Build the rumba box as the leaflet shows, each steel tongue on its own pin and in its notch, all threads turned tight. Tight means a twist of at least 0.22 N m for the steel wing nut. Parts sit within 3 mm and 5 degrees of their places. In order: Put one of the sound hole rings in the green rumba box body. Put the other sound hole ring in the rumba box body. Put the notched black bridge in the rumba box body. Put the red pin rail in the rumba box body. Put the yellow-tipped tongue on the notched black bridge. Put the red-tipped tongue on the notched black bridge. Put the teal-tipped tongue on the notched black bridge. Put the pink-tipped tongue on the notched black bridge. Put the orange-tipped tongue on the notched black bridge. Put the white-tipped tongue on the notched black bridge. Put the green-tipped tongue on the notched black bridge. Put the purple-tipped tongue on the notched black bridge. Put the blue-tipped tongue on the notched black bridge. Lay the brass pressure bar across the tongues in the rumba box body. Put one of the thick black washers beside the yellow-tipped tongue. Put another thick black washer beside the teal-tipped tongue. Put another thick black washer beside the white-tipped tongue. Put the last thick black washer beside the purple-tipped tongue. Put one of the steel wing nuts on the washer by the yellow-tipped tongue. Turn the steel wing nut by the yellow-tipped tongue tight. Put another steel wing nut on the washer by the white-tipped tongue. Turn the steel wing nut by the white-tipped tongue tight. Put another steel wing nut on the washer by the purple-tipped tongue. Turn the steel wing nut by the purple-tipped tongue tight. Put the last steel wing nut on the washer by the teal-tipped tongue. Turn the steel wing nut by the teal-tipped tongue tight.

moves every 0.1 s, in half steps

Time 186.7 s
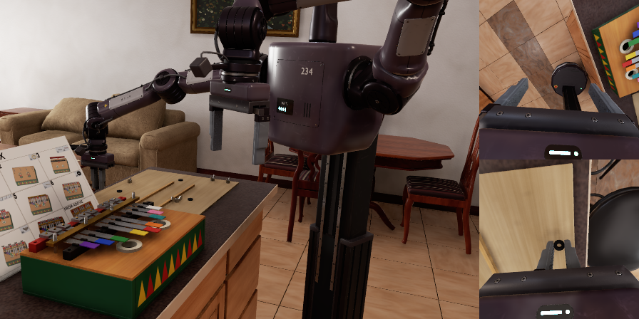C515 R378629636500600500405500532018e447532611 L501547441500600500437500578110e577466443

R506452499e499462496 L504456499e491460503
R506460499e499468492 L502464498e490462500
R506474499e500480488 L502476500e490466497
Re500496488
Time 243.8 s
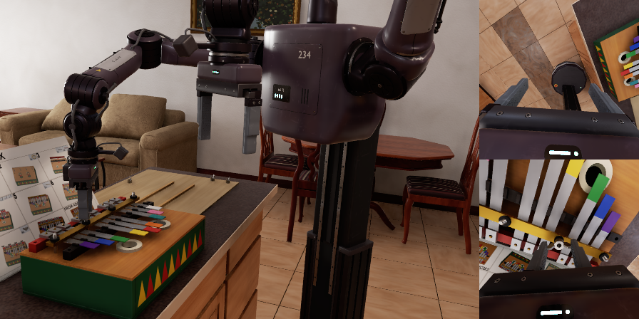C515 R413602498500600499515499401041e437504563 L496540426500600500437500578110e572456428

R502506500
hold
hold
R502504500500544500500
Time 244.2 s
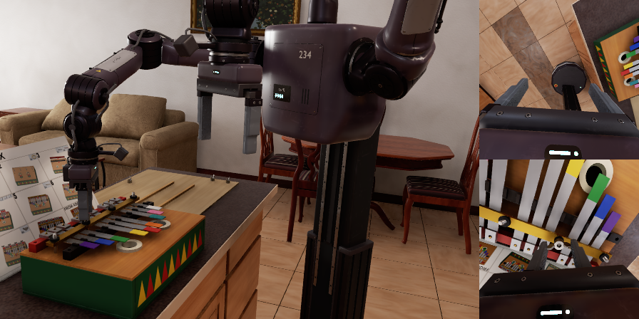C515 R413602498500600499511499401041e437504563 L497540426500600500437500578110e572456428

R502504500500590500500
R502504500500608500500
R502504500500608500500e502518498
R502504500500608500500e501504492
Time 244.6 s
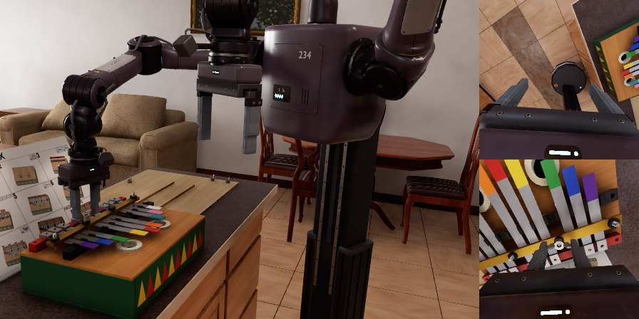C515 R413602498500600499437499423041e436508564 L497540426500600500437500578110e572456428

R502504500500602500511
R502502500500564500500
hold
hold
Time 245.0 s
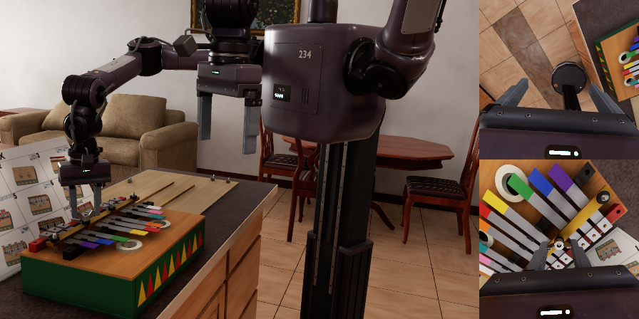C515 R413602498499600500412499452041e436509564 L496540426500600500437500578110e572456428

hold
hold
R501498504500500500490
R491492517
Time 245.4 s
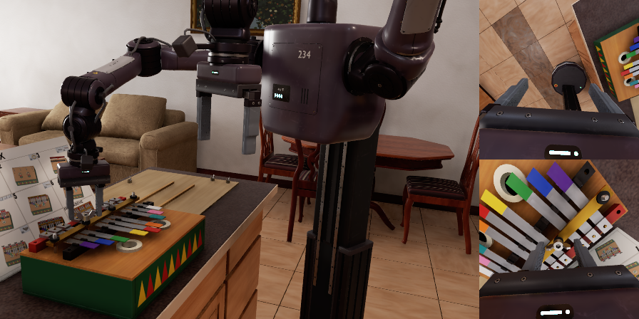C515 R413603498500600500412500452052e436509565 L496540426500600500437500578110e572456428

R484486528
R487488520
hold
R500498500
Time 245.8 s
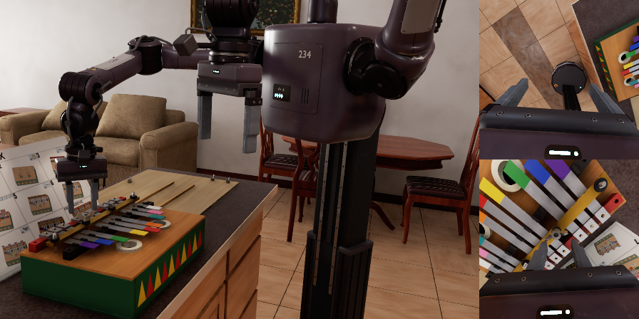C515 R410601502500600500412500452042e436508567 L496540427500600500437500578110e572456428

hold
hold
hold
hold
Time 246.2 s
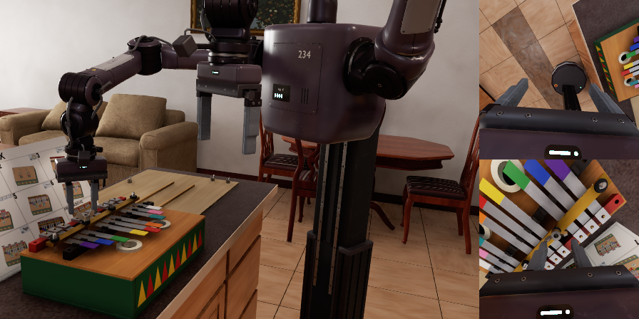C515 R411601502500600500412500452042e436508567 L496540426500600500437500578110e572456428

R502498502
hold
hold
hold
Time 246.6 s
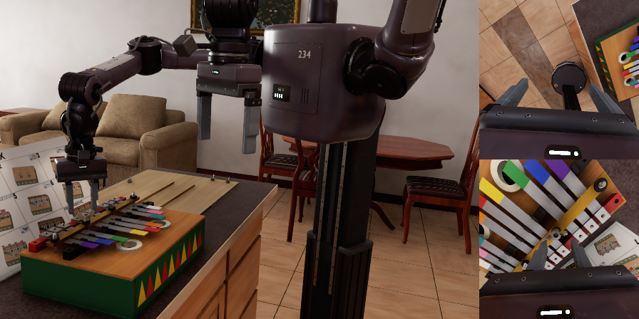C515 R410601502500600500412500452042e436508567 L496540426500600500437500578110e572456428

R523498522500494500500e497494518
R542498541500488500500e500490540
R547496535500486500500
R546498517500486500500
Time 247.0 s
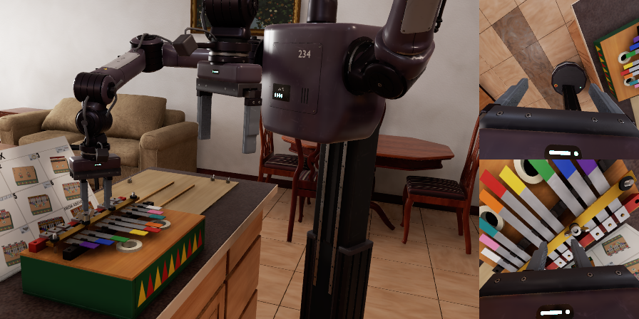C515 R417601507500600500416499446042e436506575 L496540426500600500437500578110e572456428

R543500484500484500500
R535500453500484500500e499494449 Le491502503
R518500444500484498500e499482439
R499498453500484498500
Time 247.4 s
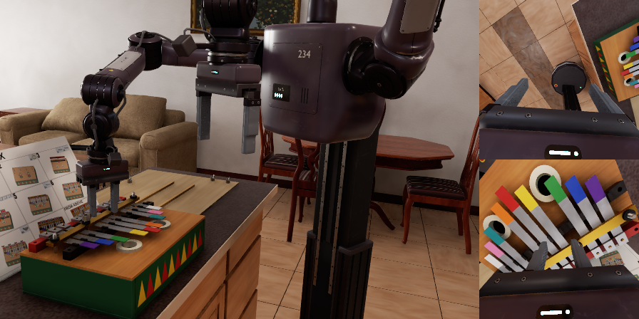C515 R423602501500600500423500436042e436505568 L496540427500600500437500578110e572456429

R476496468500486500500
R464498484498484502500
R455498518498484502500
R452500547500486500500
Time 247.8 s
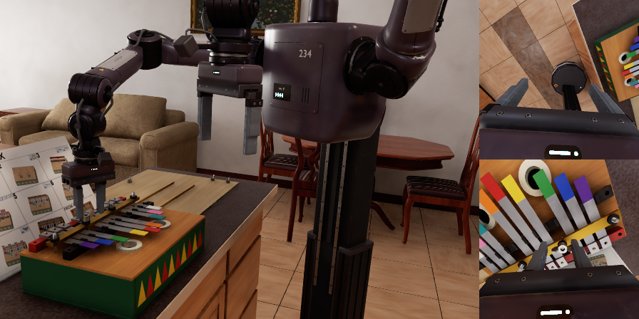C515 R415601499500600500432500426042e436504564 L497540426500600500437500578110e572456428

R469500558500486500500
R494498554500486500500
R518498541500486500500
R534498527502486502500
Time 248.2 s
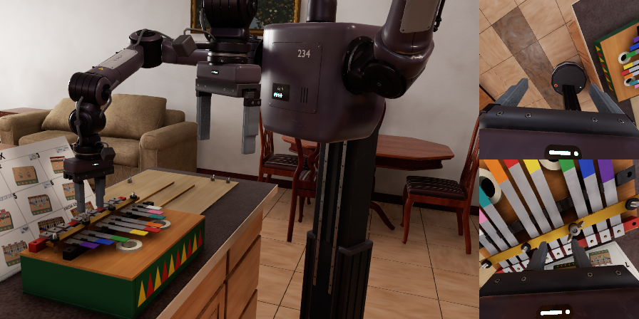C515 R414602509500600499441500420042e436503573 L496540426500600500437500578110e572456428

R549500499502484500500
R553498470500484500500e500494472
R537498457500484500500
R515498456500484500500
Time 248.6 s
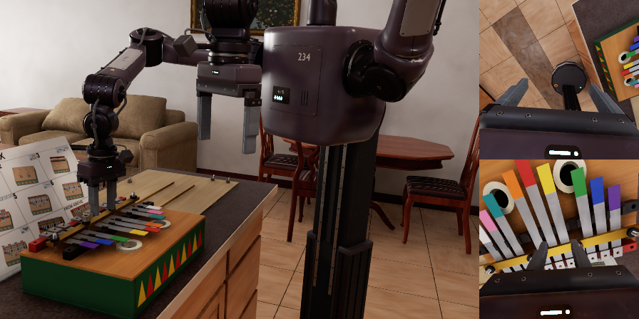C515 R422602503500600500451500413042e436502571 L496540427500600500437500578110e572457429

R490498460500484500500
R470498469498484500500
R452498497498486500500
R444500526500486500500
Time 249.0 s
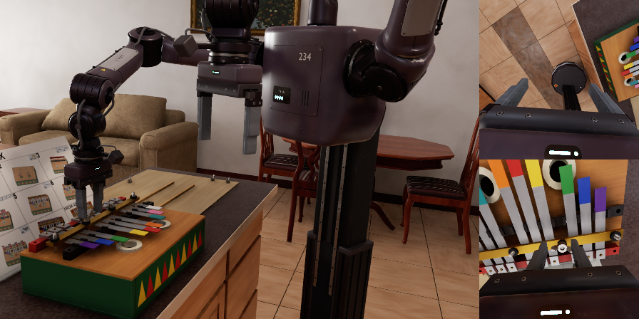C515 R415602499500600500461500408042e437502564 L497540426500600500437500578110e572457429

R455500542500486500500
R477498547500486500500
R503498547500486500500
R522498540500484502500
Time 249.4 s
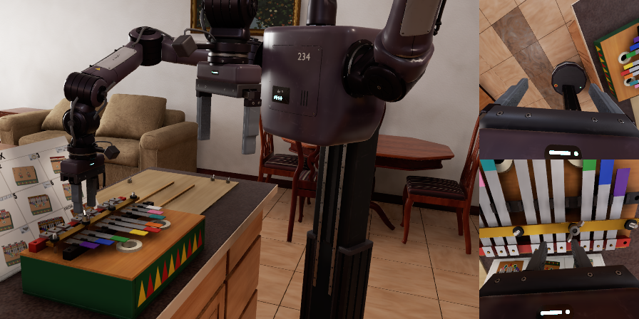C515 R411602508500600500472500404042e436501570 L496540426500600500437500578110e572457429

R546500515500484502500
R560500489500486500500
R549498471502486500500
R530498462502484498500
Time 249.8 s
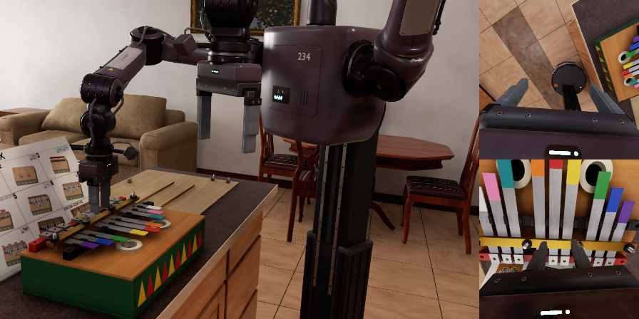C515 R419602507499600500481500402042e437501572 L496540427500600500437500578110e572457429

R505498456500484498500
R484500459498484500500
R455500479498484500500
R437498505500484500500
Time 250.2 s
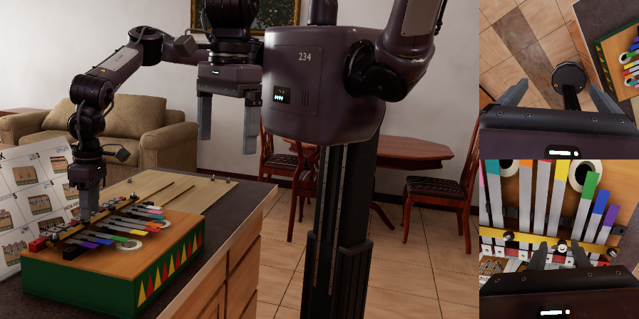C515 R416602499500600500494500400042e437502564 L497540426500600500437500578110e572457429

R444498524500486502500
R464498535498486502500
R490498543500486500500
R512498544500486500500
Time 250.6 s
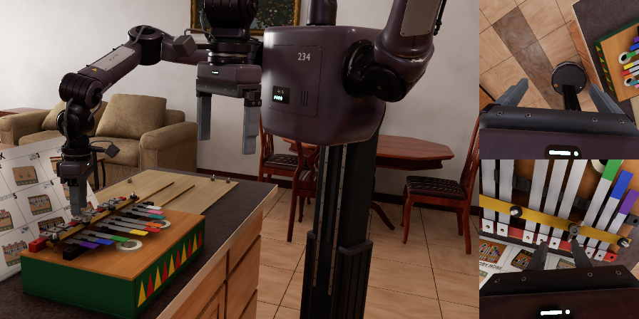C515 R407602506500600500506500400042e437501567 L496540426500600500437500578110e572457429

R540500530500486500500
R561500511500484500500
R556498490502484500500
R538498473502484500500
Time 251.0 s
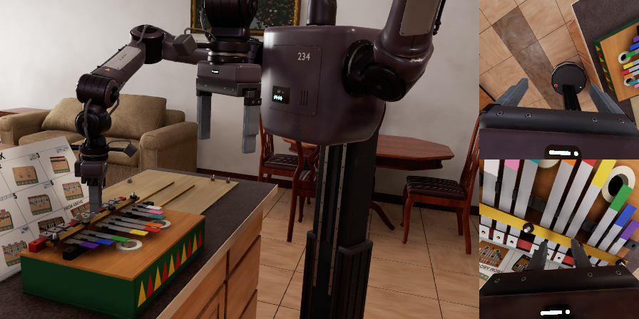C515 R416602509500600500516500401042e437500573 L496540427500600500437500578110e572457429

R516498460500484500500
R497500455498484498500e501496450
R467498463498484500500
R443498477500486502500
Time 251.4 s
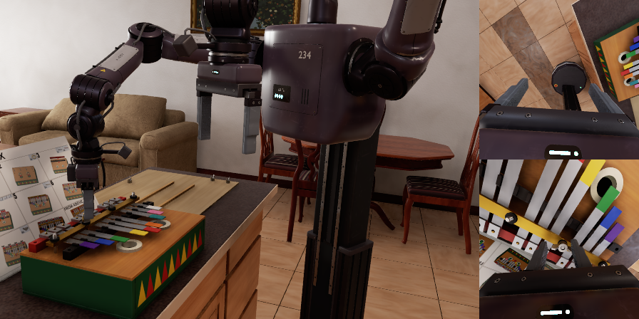C515 R415602500500600500528500404042e437499564 L496540426500600500437500578110e572456429

R457498492500492500500
hold
R501498504
hold
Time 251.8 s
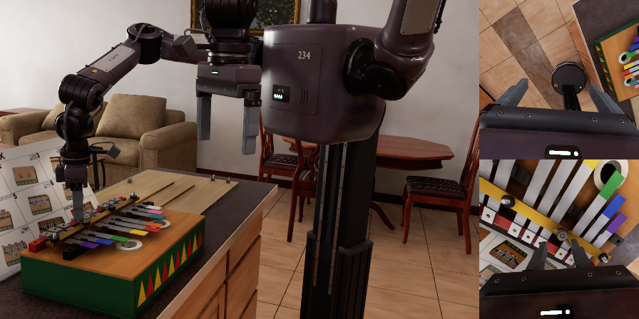C515 R409602499501600500532500405042e437500560 L496540426500600500437500578110e572456429

R506498503
R520508501
R533518497
R525514498
